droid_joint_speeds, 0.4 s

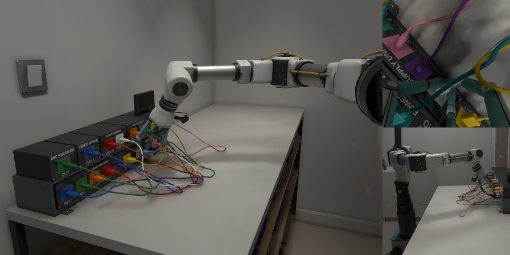R joints 99 57 -91 89 -111 67 109, 734 -321 39, 51 -8 -86, -24 94 -23, 3, tips 0 -11 197, 2 -3 197, 5 8 196. Torso joints 247. Base. Camera 199 549 393, 37 -89 -25, -93 -38 -1

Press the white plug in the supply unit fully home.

[0.00, 0.02, 0.00, 0.04, -0.02, 0.01, 0.02, 0.83, 0.000, -0.013, -0.002, 0.029, 0.019, 0.000, -0.050, 0.025, -0.001, 0.000, 0.000, 0.000, 0.000]
